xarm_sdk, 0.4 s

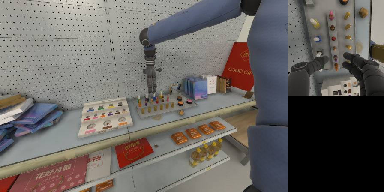R 756 -286 149, -7 -1 -100, -99 15 7, 41, tips 0 -33 177, 15 31 178, -15 31 178. Base. Head -18 28. Camera 143 -34 450, 84 -27 -47, -31 -95 0
arm.set_servo_cartesian([756.2, -285.7, 149.2, 176.2, -1.4, -98.3])
arm.set_gripper_position(231)
arm.move_thumb(0.0, -32.9, 176.6)
arm.move_index(15.2, 31.0, 178.2)
arm.move_middle(-15.2, 31.0, 178.2)
base.move(0.0, 0.0, 0.0)
head.move(-18.1, 27.9)

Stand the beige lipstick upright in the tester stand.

arm.set_servo_cartesian([757.0, -292.0, 116.8, 175.9, -1.3, -94.5])
arm.set_gripper_position(232)
arm.move_thumb(0.0, -33.0, 176.1)
arm.move_index(15.2, 31.7, 177.9)
arm.move_middle(-15.2, 31.7, 177.9)
base.move(0.0, 0.2, 0.0)
